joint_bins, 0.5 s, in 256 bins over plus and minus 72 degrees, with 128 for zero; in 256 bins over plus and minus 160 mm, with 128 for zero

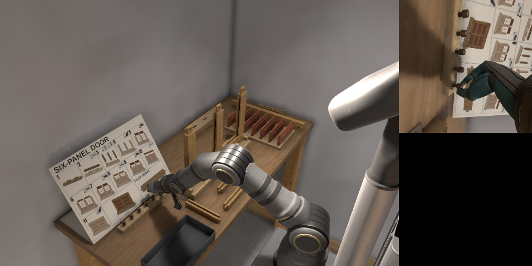R joints -17 49 -21 95 2 -13 -36, 639 -41 42, 32 -55 -77, 87 50 0, 2, tips 13 28 104, 14 48 105, 6 37 60. Torso joints 589. Base. Camera -64 662 979, 48 -67 -56, -81 -58 0

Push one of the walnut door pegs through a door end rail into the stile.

124 117 124 135 136 129 133 2 128 128 128 128 128 128 128 128 126 128 128 128 128
